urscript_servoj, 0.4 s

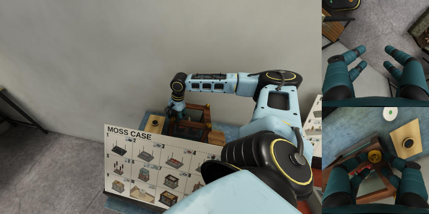R joints 109 82 -122 112 88 -77 17, 409 -385 201, 1 0 -100, 98 20 1, 27, tips 19 -21 131, 19 22 131, -19 20 131, -19 -20 131. L joints 126 76 -125 103 -82 88 109, 444 393 297, 1 0 -100, 10 100 0, 36, tips 19 26 131, 19 -26 131, -19 -26 131, -19 26 131. Torso joints 795. Base. Head -39 44. Camera 117 -51 699, 56 -45 -70, -62 -78 0
servoj([1.9083, 1.4383, -2.1228, 1.9513, 1.5286, -1.3433, 0.3040]) # right
rq_move(194) # right
set_thumb([0.019, -0.021, 0.131]) # right
set_index([0.019, 0.022, 0.131]) # right
set_middle([-0.019, 0.020, 0.131]) # right
set_ring([-0.019, -0.020, 0.131]) # right
servoj([2.2075, 1.3187, -2.1889, 1.8030, -1.4273, 1.5327, 1.9078]) # left
rq_move(174) # left
set_thumb([0.019, 0.026, 0.131]) # left
set_index([0.019, -0.026, 0.131]) # left
set_middle([-0.019, -0.026, 0.131]) # left
set_ring([-0.019, 0.026, 0.131]) # left
set_torso([0.795])
set_base([0.000, 0.000, 0.0000])
set_head([-0.6746, 0.7691])

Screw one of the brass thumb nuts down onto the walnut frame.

servoj([1.9113, 1.3529, -2.1365, 1.9131, 1.5582, -1.3230, -0.8006]) # right
set_thumb([0.018, -0.021, 0.131]) # right
set_middle([-0.019, 0.021, 0.131]) # right
set_ring([-0.019, -0.021, 0.131]) # right
servoj([2.2081, 1.3192, -2.1886, 1.8034, -1.4272, 1.5336, 1.9078]) # left
set_ring([-0.019, 0.025, 0.131]) # left
set_base([0.000, 0.000, 0.0002])
